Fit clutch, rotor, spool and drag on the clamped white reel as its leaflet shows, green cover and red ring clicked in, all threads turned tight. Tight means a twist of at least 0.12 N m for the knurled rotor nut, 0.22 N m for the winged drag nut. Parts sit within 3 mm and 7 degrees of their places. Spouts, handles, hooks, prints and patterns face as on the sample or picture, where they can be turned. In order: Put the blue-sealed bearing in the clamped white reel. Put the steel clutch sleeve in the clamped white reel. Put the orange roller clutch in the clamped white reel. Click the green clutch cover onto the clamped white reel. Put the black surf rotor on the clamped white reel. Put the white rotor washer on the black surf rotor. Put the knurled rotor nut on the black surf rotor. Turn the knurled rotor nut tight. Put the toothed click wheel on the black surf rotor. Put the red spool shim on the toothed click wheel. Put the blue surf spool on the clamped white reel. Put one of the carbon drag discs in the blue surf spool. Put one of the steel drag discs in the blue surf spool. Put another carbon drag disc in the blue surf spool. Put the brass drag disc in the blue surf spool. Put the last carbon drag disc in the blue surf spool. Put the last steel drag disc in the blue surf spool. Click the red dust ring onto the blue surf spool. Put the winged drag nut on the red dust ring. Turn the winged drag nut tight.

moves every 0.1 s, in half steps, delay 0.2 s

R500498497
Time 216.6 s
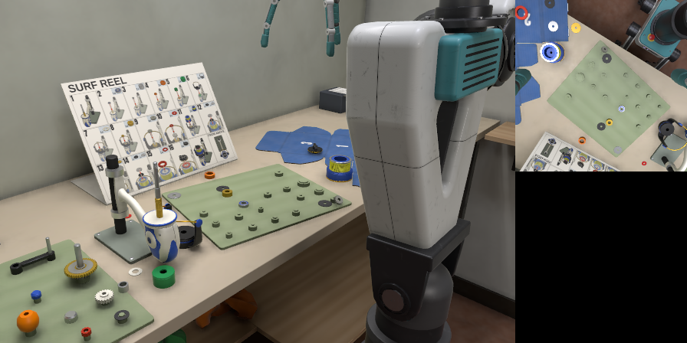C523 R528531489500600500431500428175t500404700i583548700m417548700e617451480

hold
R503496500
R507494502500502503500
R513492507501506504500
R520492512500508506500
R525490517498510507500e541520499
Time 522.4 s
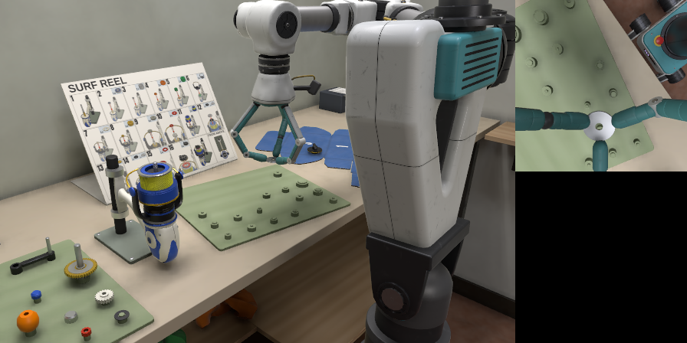C523 R506590463501600500463501407024t500481666i516509667m484508667e571519521

R395454409500496503500
R395454409e378468440
R394454411500496500500t500505498i496496498m504496498e384464432
R394456411500496500500e389468426
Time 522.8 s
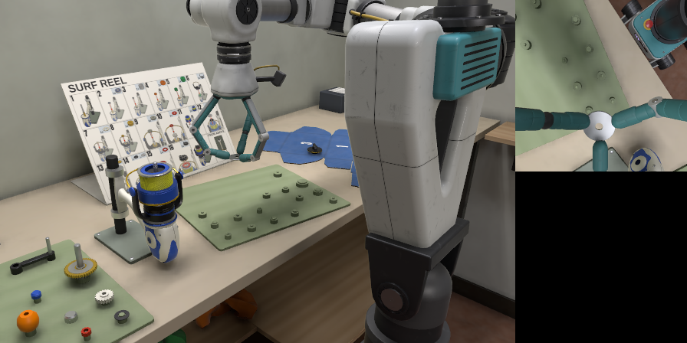C523 R489583448501600501466501406024t500481666i516509667m484508667e546515514

R395456409499494501500
R402462414500494503500
R414468425500492503500
R440488447501490501500
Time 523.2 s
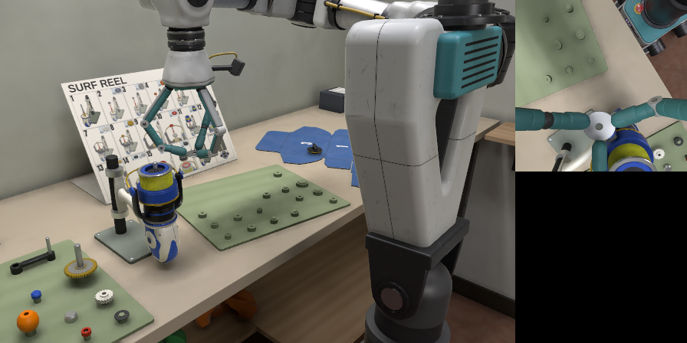C523 R471575433501600501468501405024t500481666i517508667m483508667e526509501

R464508468501488501500
R486514486
hold
R500502497499498501500
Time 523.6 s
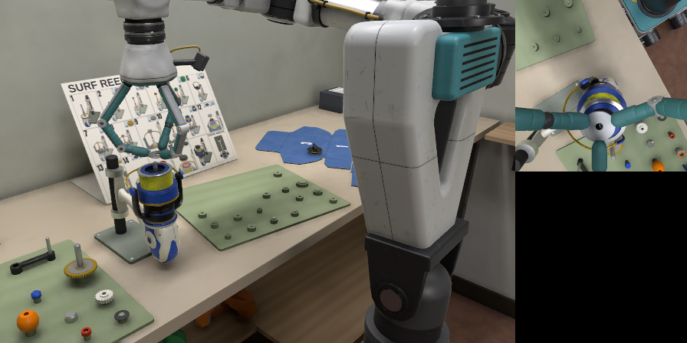C523 R459573423501600501473501404024t500481666i517508667m483508667e515507490

hold
hold
hold
R500504494
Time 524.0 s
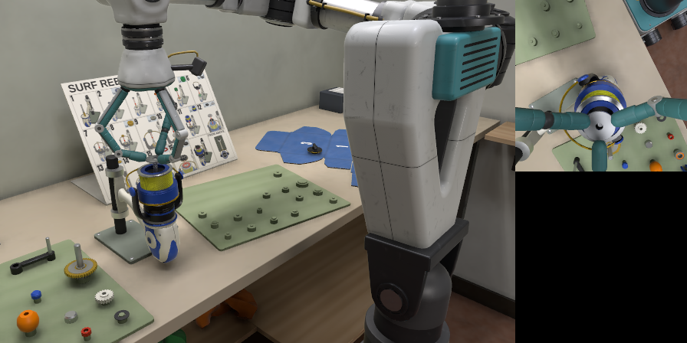C523 R458574423500600501476501403024t500481666i517508667m483508667e514508490

R500512494
R499518496
R499516496
R500510497
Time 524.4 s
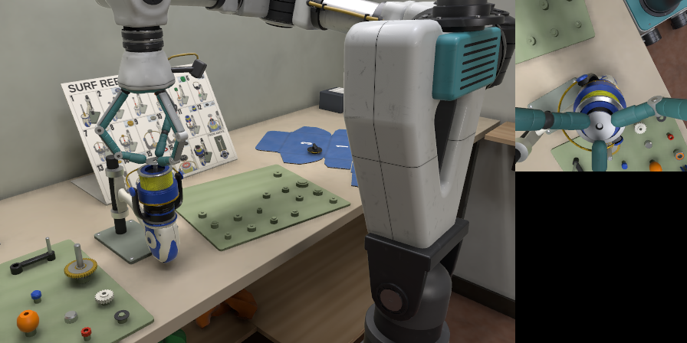C523 R458575423500600500476500403024t500481666i517508667m483508667e514508490

R500504497
hold
hold
hold
